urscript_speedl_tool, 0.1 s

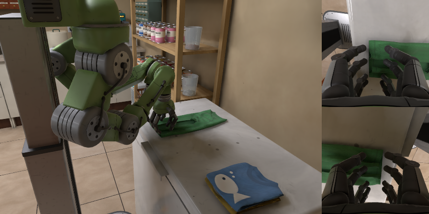R 18 519 908, 1 100 9, -90 4 -44, 40, tips 19 -28 147, 18 28 146, -18 28 146, -18 -28 147. L -26 519 998, 7 100 -5, 89 -4 45, 40, tips 18 28 147, 18 -28 147, -18 -27 147, -18 28 147. Base. Camera 560, 0 42 91, 100 -1 0

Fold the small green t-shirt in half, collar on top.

speedl(in_tool([0.010, -0.004, 0.046, 0.06, 0.07, 0.00]), a=5) # right
rq_move(174) # right
set_thumb([0.000, 0.000, 0.000]) # right
set_index([0.000, 0.000, 0.000]) # right
set_middle([0.000, 0.000, 0.000]) # right
set_ring([0.000, 0.000, 0.000]) # right
speedl(in_tool([0.000, 0.001, 0.057, -0.06, 0.01, 0.00]), a=5) # left
rq_move(175) # left
set_thumb([0.000, 0.000, 0.000]) # left
set_index([0.000, 0.000, 0.000]) # left
set_middle([0.000, 0.000, 0.000]) # left
set_ring([0.000, 0.000, 0.000]) # left
set_base([0.000, 0.000, 0.00])
